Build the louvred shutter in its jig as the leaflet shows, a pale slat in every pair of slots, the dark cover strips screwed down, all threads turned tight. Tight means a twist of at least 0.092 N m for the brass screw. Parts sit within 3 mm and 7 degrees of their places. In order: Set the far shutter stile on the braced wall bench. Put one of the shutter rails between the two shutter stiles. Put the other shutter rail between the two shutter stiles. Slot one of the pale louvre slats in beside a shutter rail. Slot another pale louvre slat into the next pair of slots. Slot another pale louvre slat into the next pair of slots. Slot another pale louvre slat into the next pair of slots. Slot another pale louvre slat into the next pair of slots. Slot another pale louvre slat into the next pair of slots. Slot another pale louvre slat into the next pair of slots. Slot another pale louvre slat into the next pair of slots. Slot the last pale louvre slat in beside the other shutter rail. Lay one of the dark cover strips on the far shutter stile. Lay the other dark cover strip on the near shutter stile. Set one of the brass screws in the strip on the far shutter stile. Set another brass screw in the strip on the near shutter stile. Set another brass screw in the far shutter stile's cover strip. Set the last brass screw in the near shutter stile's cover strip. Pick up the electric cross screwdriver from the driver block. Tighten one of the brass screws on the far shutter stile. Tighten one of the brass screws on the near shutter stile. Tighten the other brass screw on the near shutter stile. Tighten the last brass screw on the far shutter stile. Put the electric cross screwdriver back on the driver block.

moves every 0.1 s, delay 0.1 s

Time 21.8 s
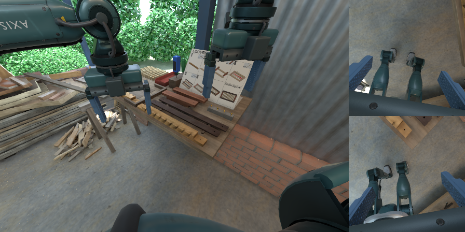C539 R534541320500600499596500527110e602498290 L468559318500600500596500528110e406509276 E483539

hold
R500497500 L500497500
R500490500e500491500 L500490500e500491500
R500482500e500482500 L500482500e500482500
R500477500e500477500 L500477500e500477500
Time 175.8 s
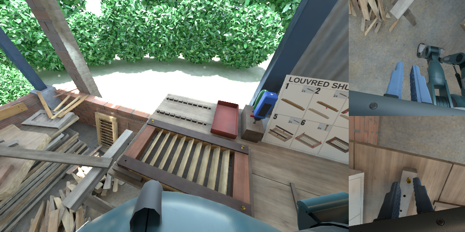C543 R694613275501600500506500400022e633546234 L397577271500600500599500514013e367550207 E491543

R500511499500501501478
R500507499500501500500
hold
hold
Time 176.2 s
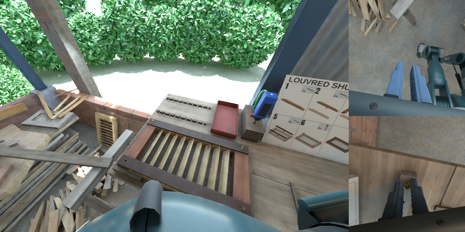C543 R694618275499600500505500400009e633547235 L397577271500600500599500514013e367550207 E491543

hold
R500498500
R500494500
R500486500
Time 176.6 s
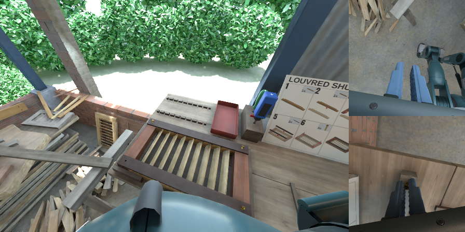C543 R694618275500600500505500400008e633547235 L397577271500600500599500514013e367550207 E491543

R497478500
R486466502500500501500e499497483
R473460504
R458470507500500500500
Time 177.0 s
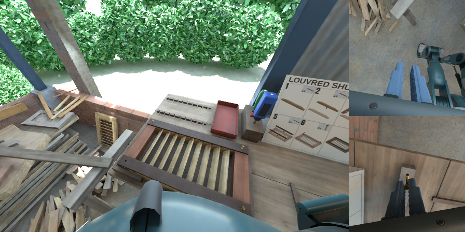C543 R692609275499600500505500400008e633545231 L397577271500600500599500514013e367550207 E491543

R444488509
R435499511e491504469
R431501512499500501500e492505476
R430500513e494504484
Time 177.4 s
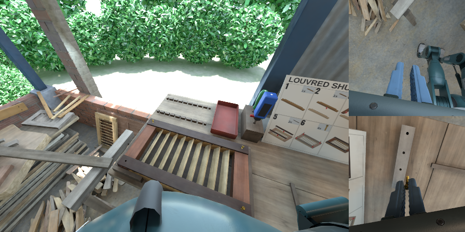C543 R671601279500600500505500400008e629545217 L397577271500600500599500514013e367550207 E491543

R429500513e495502487
R429501513500500501500e498500495
R429502513
R429501513e503500507
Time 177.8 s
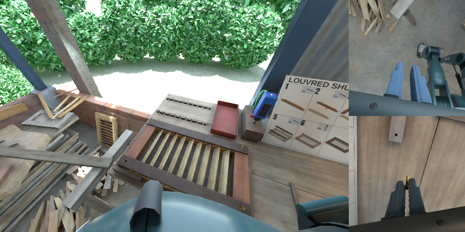C543 R643601284501600500505500400008e627545212 L397577271500600500599500514013e367550207 E491543

R429500513e505502516
R428501513e508500524
R428501513e510497534
R428501513e511499543
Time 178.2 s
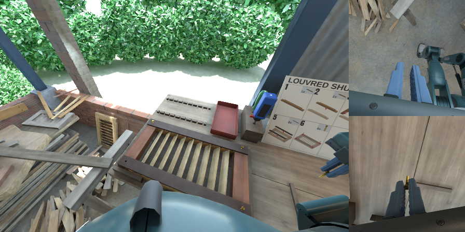C543 R614601290501600500505500400008e629546217 L397578271500600500599500514013e367550207 E491543

R428500513
R428501513
R427501512
R425501511
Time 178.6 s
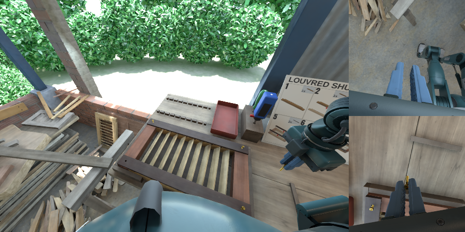C543 R585600295501600500505500400008e633543239 L397577271500600500599500514013e367550207 E491543

R423500511
R423500509e464491595 Le500499500
R424500506e451490589
R426500505e442492579
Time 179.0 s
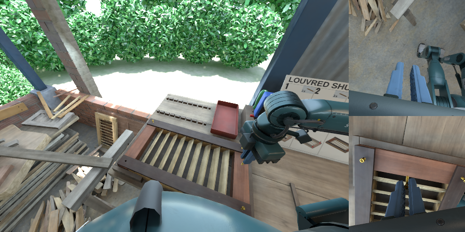C543 R555600300501600499505499400008e625540276 L397577271500600500599500514013e367550207 E491543

R427500505e435495568
R427500505
R427500505
R427500504
